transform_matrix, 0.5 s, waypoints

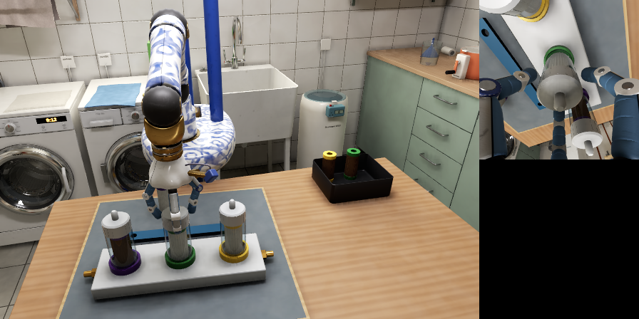R 624 8 1028, 1 -1 -100, 58 -82 1, 66, tips 0 -41 146, 36 20 146, -36 20 146. Base. Camera 1278 70 1507, -88 11 -47, 13 99 -2
matrix: 0.817 0.577 0.008 0.624 0.577 -0.817 -0.006 0.008 0.003 0.009 -1.000 1.028; gripper: 0.066; thumb: 0.000 -0.041 0.146; index: 0.036 0.020 0.146; middle: -0.036 0.020 0.146
base: 0.000 0.000 0.000

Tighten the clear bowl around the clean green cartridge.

matrix: -0.168 0.986 0.005 0.624 0.986 0.168 -0.002 0.007 -0.002 0.005 -1.000 1.028; gripper: 0.067; index: 0.037 0.021 0.146; middle: -0.036 0.021 0.146
